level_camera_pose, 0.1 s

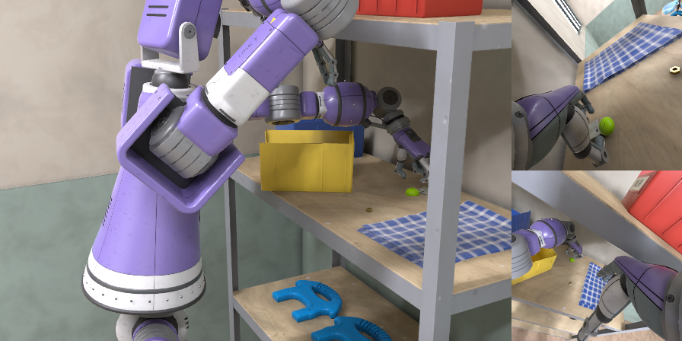R 95 193 1279, 0 100 0, 97 0 23, 96, tips 15 -12 123, 21 106 124, 4 106 125, -13 107 122. L 400 495 1491, 6 100 4, -61 0 79, 30, tips 16 -16 107, 16 -78 108, 6 -44 74, -10 -40 66. Camera 526, -1 29 96, 100 2 0
R524548570500600500597500523096t500500500i500500500m500500500r500500500 L600624623506600504439500579030t500500500i500500500m500500500r500500500

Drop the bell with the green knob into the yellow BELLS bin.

L600625622506600504439500579030i499500500r500500499
